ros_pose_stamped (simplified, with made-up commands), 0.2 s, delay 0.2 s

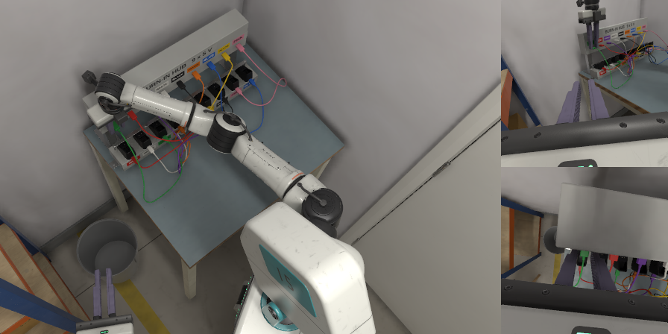R 663 -356 957, 14 -8 -99, -49 -87 0, 26. L 497 43 965, 51 -85 -16, -86 -51 -3, 16. Base. Camera 185 185 2254, 5 -40 -91, -93 -35 10
right_pose: {position: {x: 0.6626, y: -0.3561, z: 0.9571}, orientation: {x: 0.964, y: -0.252, z: 0.076, w: 0.019}}
right_gripper: {position: 0.0257}
left_pose: {position: {x: 0.4966, y: 0.0433, z: 0.9653}, orientation: {x: 0.657, y: -0.388, z: 0.568, w: 0.309}}
left_gripper: {position: 0.0162}
base: {forward: 0.0000, left: 0.0000, turn_left: 0.000}

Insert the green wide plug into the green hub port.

right_pose: {position: {x: 0.6609, y: -0.3558, z: 0.9596}, orientation: {x: 0.965, y: -0.253, z: 0.074, w: 0.019}}
left_pose: {position: {x: 0.4968, y: 0.0432, z: 0.9652}, orientation: {x: 0.657, y: -0.388, z: 0.567, w: 0.309}}
base: {forward: 0.0001, left: -0.0001, turn_left: 0.000}
